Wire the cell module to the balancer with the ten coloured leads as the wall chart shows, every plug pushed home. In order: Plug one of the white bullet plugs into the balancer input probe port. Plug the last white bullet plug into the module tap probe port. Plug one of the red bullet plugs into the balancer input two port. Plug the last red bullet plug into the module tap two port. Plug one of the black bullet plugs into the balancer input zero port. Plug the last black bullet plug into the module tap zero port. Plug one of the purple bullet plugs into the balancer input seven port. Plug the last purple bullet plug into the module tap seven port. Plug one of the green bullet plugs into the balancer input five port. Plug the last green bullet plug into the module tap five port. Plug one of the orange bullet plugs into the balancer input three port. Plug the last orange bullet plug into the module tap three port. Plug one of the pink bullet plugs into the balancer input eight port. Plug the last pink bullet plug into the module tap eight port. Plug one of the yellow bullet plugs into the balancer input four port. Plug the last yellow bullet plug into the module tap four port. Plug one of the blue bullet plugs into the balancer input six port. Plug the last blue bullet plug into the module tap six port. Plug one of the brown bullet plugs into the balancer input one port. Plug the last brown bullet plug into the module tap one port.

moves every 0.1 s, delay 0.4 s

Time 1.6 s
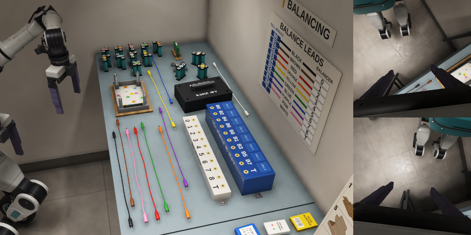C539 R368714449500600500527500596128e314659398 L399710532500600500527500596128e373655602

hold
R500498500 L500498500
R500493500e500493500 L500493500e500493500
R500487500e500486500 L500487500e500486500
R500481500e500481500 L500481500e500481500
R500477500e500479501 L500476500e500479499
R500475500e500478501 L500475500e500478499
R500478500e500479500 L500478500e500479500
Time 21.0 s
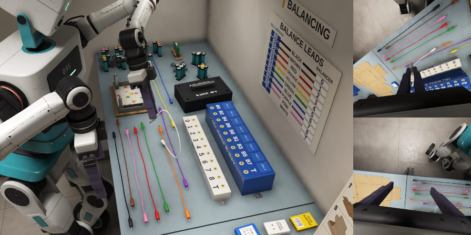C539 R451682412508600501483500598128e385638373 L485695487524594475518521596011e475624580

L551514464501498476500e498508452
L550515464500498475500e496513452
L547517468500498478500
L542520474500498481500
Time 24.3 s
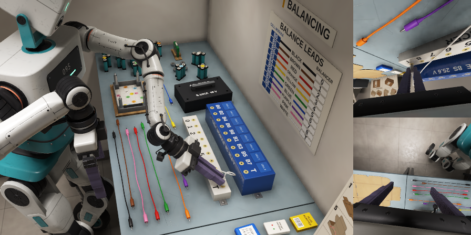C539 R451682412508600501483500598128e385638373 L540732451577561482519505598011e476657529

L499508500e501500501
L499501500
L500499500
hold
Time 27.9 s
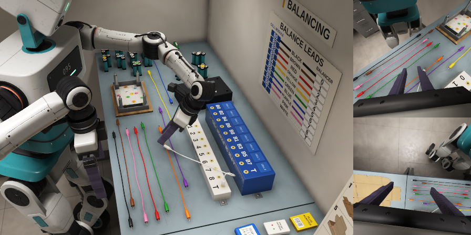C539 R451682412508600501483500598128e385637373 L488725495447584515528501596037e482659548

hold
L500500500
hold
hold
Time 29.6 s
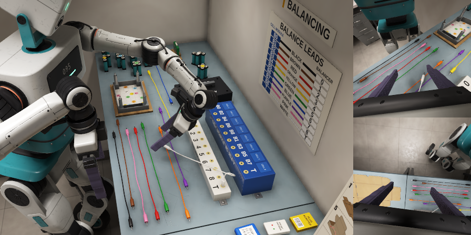C539 R451682412508600501483500598128e385637373 L485727497441579518530500596101e482663546

L504506504500500500483
L509513509500501500460
L513521514500502499460
L515527517500502499460
L512530514500501500460
L507529507500501500470
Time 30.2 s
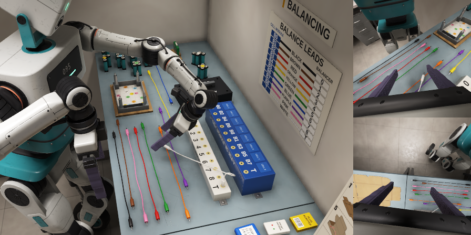C539 R451682412508600501483500598128e385637373 L486727498441579518530500595101e482663546

L503521503
R500500500 L501512500
L500505500
hold
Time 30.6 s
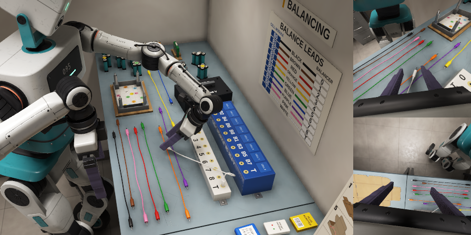C539 R451682412508600501483500598128e385637373 L492739504442579519532500595061e481669545

L500501500
L500501500500500500460
hold
hold
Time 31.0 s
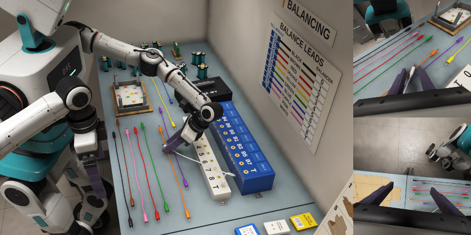C539 R451682412508600501483500598128e385637373 L492745505442579520532500595041e479673542

hold
hold
hold
hold
hold
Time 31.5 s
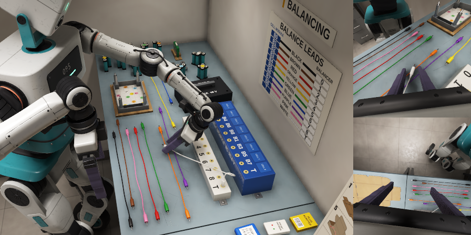C539 R451682412508600501483500598128e385637373 L492745505442579520533500595035e479673542

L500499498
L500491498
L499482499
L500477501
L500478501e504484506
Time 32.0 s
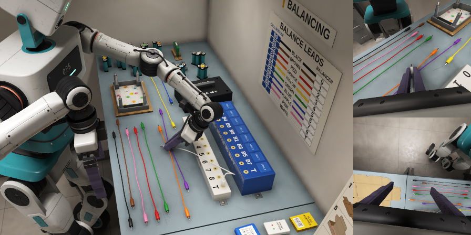C539 R451682412508600501483500598128e385637373 L492745505442579520533499595011e479673542

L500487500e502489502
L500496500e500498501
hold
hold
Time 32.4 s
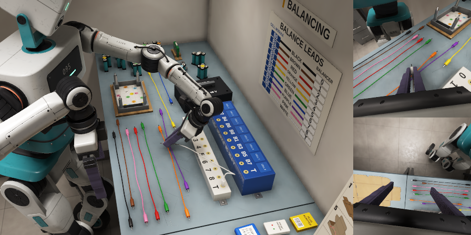C539 R451682412508600501483500598128e385637373 L492738505442579520533500595011e481669545

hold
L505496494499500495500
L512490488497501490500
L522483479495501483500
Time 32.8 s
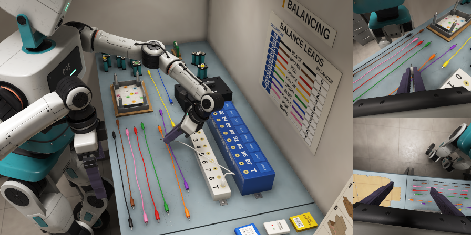C539 R451682412508600501483500598128e385638373 L492735505442579520533500595011e481667546

L530478471493501477500
L535473466491501474500
L537471464490501472500e499468507
L538471464490501471500e498469505
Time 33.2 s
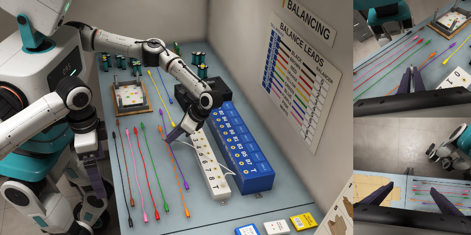C539 R451682412508600501483500598128e385637373 L495733502448584519533500594011e482664546

L538471464490501471500
L538471464489501471500
L539471464489501471500
L539471464490501471500
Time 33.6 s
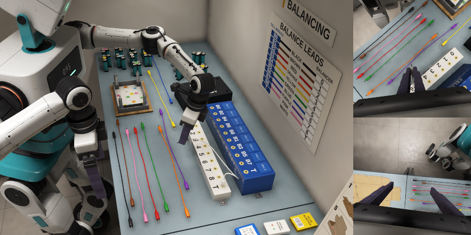C539 R451682412508600501483500598128e385637373 L509722488484598507534499594011e482651548

L537473464490501472500e495486493
L536480469491501475500
L535491475492501480500
L533508484495501488500
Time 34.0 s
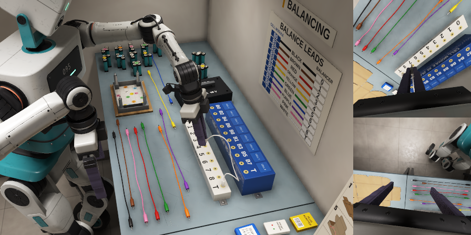C539 R451682412508600501483500598128e385637373 L526708472528596491535499594011e481642548

L530522493498500494500
L528529497
L526531499
L521528501
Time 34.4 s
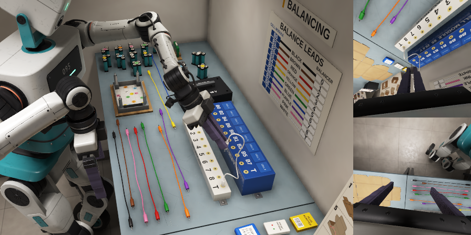C539 R451682412508600501483500598128e385637373 L542699457560577478536499593011e479640544

L516524501
L510517501
L505510501
L502504500
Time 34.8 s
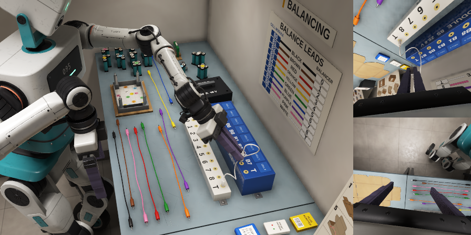C539 R451682412508600501483500598128e385637373 L554710454564573476536499593011e479650537

L500502500
hold
hold
hold
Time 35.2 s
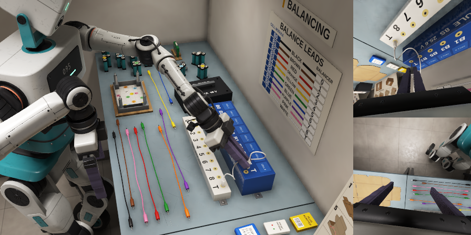C539 R451682412508600501483500598128e385637373 L559717455564573476536499593011e478656534

hold
L499501501
L498503502
L498506501
L499508500e500501500
L500507500e500501500
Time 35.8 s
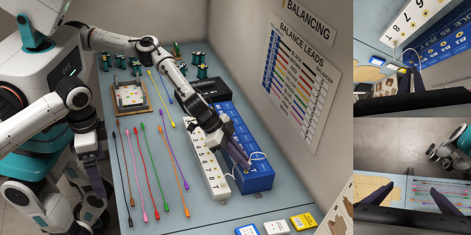C539 R451682412508600501483500598128e385637373 L559718455564573477536498593011e478656534

L500506501e500502501
L500506500e500502499
hold
hold
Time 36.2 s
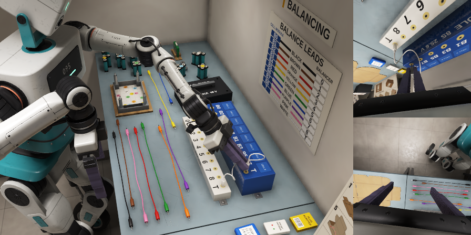C539 R451682412508600501483500598128e385637373 L559720455564573476536499593011e478656535

hold
hold
hold
hold
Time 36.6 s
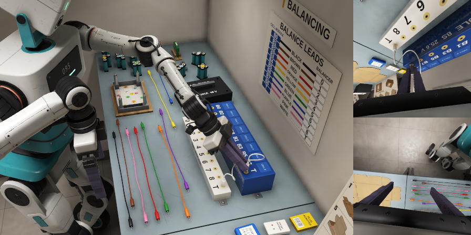C539 R451682412508600501483500598128e385637373 L559721455565573476536499593011e478656535

L500512501
L500518501
L499522501
L499528501
